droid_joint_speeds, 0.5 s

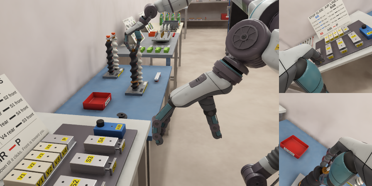R joints 9 117 -4 90 112 -30 10, 707 -676 313, -1 0 -100, 99 -12 -1, 17, tips 22 36 153, 34 74 155, 9 73 155. L joints 81 87 -43 139 66 -75 54, 543 345 329, 0 0 -100, -100 0 0, 119, tips 22 14 152, 30 -130 154, 6 -130 154. Torso joints 422. Base. Camera 650 850 664, 2 -92 -40, -100 0 -4

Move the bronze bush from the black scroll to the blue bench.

[0.00, 0.00, 0.00, 0.00, 0.00, 0.00, 0.00, 1.00, 0.002, 0.021, -0.003, -0.002, -0.006, -0.002, 0.000, -0.010, -0.003, 0.00, 0.00, 0.00, 0.00, 0.00, 0.00, 0.00, 0.00, 0.000, 0.000, 0.000, 0.000, 0.000, 0.000, 0.000, 0.000, 0.000, 0.000, 0.000, 0.000, 0.000]
